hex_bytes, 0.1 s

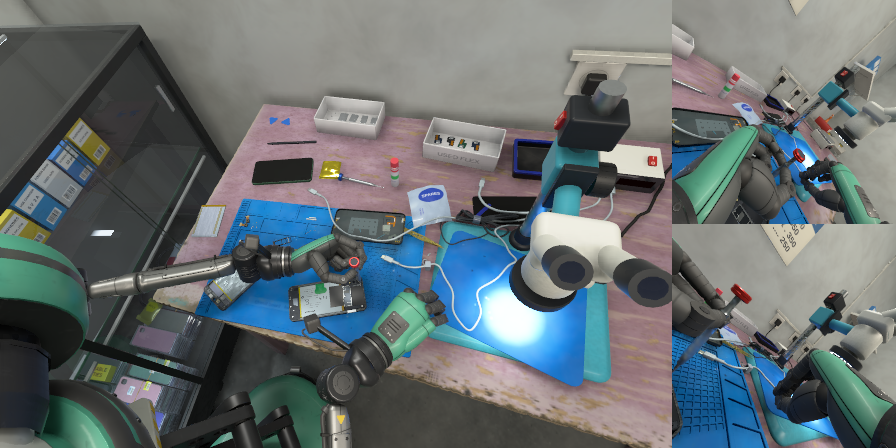R 60 645 214, 49 79 37, 56 -61 56, 0, tips 14 39 124, 22 48 125, 4 50 125, -12 51 122, -28 53 109. L -46 611 269, 80 14 -58, -59 0 -81, 0, tips 19 -37 106, 19 -54 107, 6 -46 62, -10 -43 56, -22 -42 51. Camera 694, -13 84 52, 99 15 0

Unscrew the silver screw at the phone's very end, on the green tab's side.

800800800800800800FF78008008008008008008008008008008008008008008007FE7FD7FB8AA7FE7DDFE6800800800800800800800800800800800800800800800
